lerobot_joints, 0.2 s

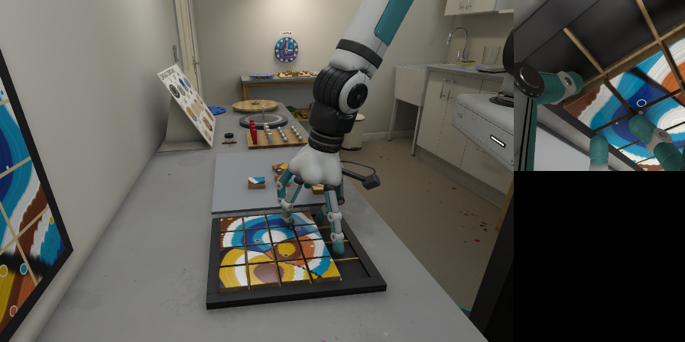R joints -27 28 124 -19 18 25, 494 196 34, 22 0 -98, 92 34 20, 55, tips 0 -35 147, 107 -35 134, 21 30 147, -21 28 147, -106 -35 134. Torso joints 710. Camera 451 714 364, 23 -88 -41, -97 -24 -4
{"j1.pos": -27.1, "j2.pos": 28.3, "j3.pos": 123.8, "j4.pos": -18.7, "j5.pos": 17.5, "j6.pos": 24.8, "grip.pos": 35, "thumb_x.pos": 0.0, "thumb_y.pos": -35.4, "thumb_z.pos": 146.9, "index_x.pos": 107.0, "index_y.pos": -34.8, "index_z.pos": 134.2, "middle_x.pos": 20.5, "middle_y.pos": 29.9, "middle_z.pos": 147.3, "ring_x.pos": -21.0, "ring_y.pos": 28.4, "ring_z.pos": 146.7, "little_x.pos": -106.4, "little_y.pos": -34.8, "little_z.pos": 133.9, "t1.pos": 710.0}

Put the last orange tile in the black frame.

{"j1.pos": -26.3, "j2.pos": 25.5, "j3.pos": 124.5, "j4.pos": -15.5, "j5.pos": 19.8, "j6.pos": 21.0, "grip.pos": 35, "thumb_x.pos": 0.0, "thumb_y.pos": -35.5, "thumb_z.pos": 146.9, "index_x.pos": 111.7, "index_y.pos": -36.5, "index_z.pos": 130.5, "middle_x.pos": 20.5, "middle_y.pos": 30.2, "middle_z.pos": 147.2, "ring_x.pos": -21.1, "ring_y.pos": 28.5, "ring_z.pos": 146.7, "little_x.pos": -111.1, "little_y.pos": -35.9, "little_z.pos": 130.8, "t1.pos": 710.1}
